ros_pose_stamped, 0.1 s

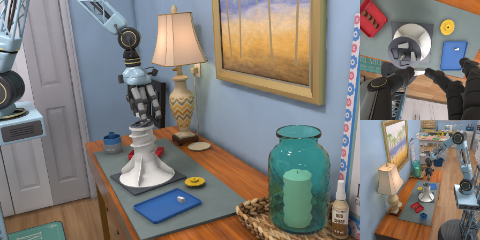R 504 -271 1074, 1 -1 -100, 7 -100 1, 20, tips 0 -24 175, 30 95 176, 0 19 178, -30 96 176. Camera -22 -1596 1414, 45 85 -26, 87 -49 -8
pose: {position: {x: 0.5044, y: -0.2707, z: 1.0739}, orientation: {x: 0.999, y: 0.036, z: 0.004, w: 0.004}}
gripper: {position: 0.0200}
thumb: {thumb_x: 0.0000, thumb_y: -0.0238, thumb_z: 0.1752}
index: {index_x: 0.0303, index_y: 0.0955, index_z: 0.1760}
middle: {middle_x: 0.0000, middle_y: 0.0195, middle_z: 0.1776}
ring: {ring_x: -0.0303, ring_y: 0.0959, ring_z: 0.1761}

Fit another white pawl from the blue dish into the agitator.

pose: {position: {x: 0.5000, y: -0.2322, z: 1.0658}, orientation: {x: 0.999, y: 0.038, z: 0.002, w: 0.000}}
gripper: {position: 0.0054}
thumb: {thumb_x: 0.0000, thumb_y: -0.0131, thumb_z: 0.1713}
index: {index_x: 0.0303, index_y: 0.0952, index_z: 0.1760}
middle: {middle_x: 0.0000, middle_y: 0.0025, middle_z: 0.1709}
ring: {ring_x: -0.0303, ring_y: 0.0951, ring_z: 0.1765}
